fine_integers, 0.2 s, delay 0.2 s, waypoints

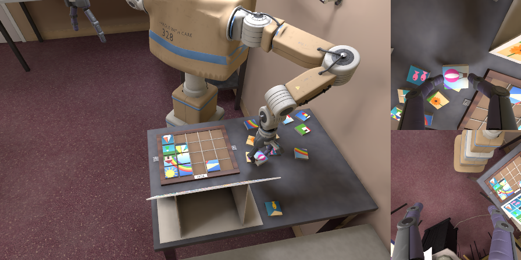R 352 -209 434, 0 0 -100, 0 100 0, 126, tips 0 -74 146, 0 74 147. L 218 463 58, 0 1 -100, 91 -41 -1, 45, tips 0 31 146, 0 -31 146. Base. Camera 817 585 860, -53 -38 -75, -57 82 -1
35158,-20914,43414,-7,-31404,7,12610,0,-7439,14612,0,7365,14673,21800,46335,5824,-26273,-17067,-29,4521,0,3128,14591,0,-3052,14606,0,0,0

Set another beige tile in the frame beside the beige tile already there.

35121,-20893,43435,-7,-31415,-19,12610,0,-7436,14613,0,7360,14675,24507,37243,5824,-30807,-6417,77,3033,0,1992,14256,0,-1524,14226,-1,100,-11
